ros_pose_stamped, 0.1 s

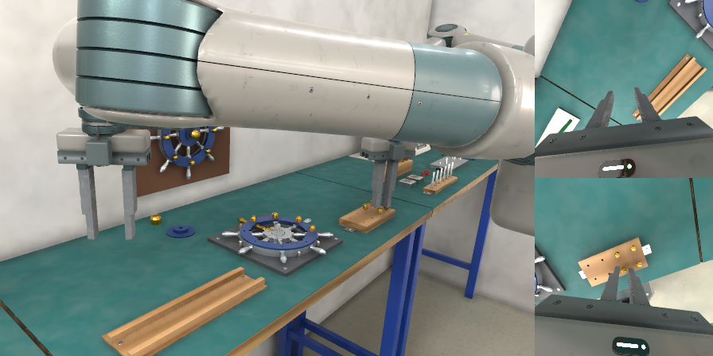R 425 -129 831, 0 0 -100, -46 -89 0, 20. L 575 514 892, 0 0 -100, -67 -74 0, 48. Base. Camera -37 809 1186, 65 -71 -29, -73 -68 4
right_pose: {position: {x: 0.4249, y: -0.1291, z: 0.8305}, orientation: {x: -0.972, y: 0.236, z: -0.001, w: 0.000}}
right_gripper: {position: 0.0197}
left_pose: {position: {x: 0.5748, y: 0.5138, z: 0.8925}, orientation: {x: -0.933, y: 0.360, z: -0.002, w: 0.001}}
left_gripper: {position: 0.0480}
base: {forward: 0.0000, left: 0.0000, turn_left: 0.000}

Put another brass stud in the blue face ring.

right_pose: {position: {x: 0.4258, y: -0.1283, z: 0.8239}, orientation: {x: -0.972, y: 0.236, z: -0.001, w: 0.000}}
left_pose: {position: {x: 0.5749, y: 0.5139, z: 0.8923}, orientation: {x: -0.933, y: 0.360, z: -0.002, w: 0.001}}
base: {forward: -0.0001, left: -0.0001, turn_left: 0.000}
